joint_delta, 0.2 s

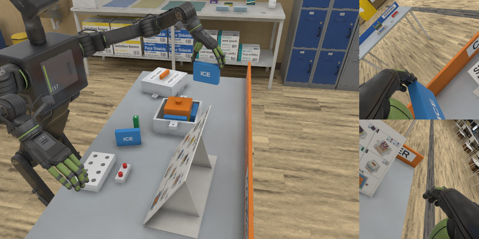R joints 80 80 -61 111 76 -76 31, 465 -384 300, 0 0 -100, 100 0 0, 96, tips 15 -25 116, 21 118 116, 4 119 118, -12 119 114, -28 112 97. L joints 101 46 -75 75 75 -81 29, 618 295 378, 0 -3 -100, -100 0 0, 96, tips 14 13 122, 21 -112 121, 4 -111 123, -12 -108 121, -28 -106 101. Torso joints 466. Base. Camera 997 -755 865, -36 74 -57, 90 43 -1

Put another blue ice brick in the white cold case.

R499496499494498500498500t500500500i500500500m500500500r500500500l499502498 L499495499492500502497499t500483503i499513504m500509501r500500500 B460499560
